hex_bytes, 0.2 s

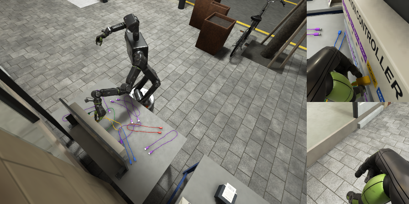R -618 1126 1634, -22 79 -57, -93 1 37, 18, tips 15 23 125, 15 69 125, 6 44 74, -10 40 66, -21 39 60. L -394 1101 545, -39 81 -43, -79 -6 60, 5, tips 12 -34 124, 15 -62 126, 7 -45 62, -10 -43 56, -22 -42 50. Base. Camera 1310, 6 82 57, 100 -8 0

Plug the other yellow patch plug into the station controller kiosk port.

804803805800800800CFE8008008008008008008008008008008008008008008007E87FF7F6805834814E457FA8318037FA7E47FD800800800800800800800800800800800800
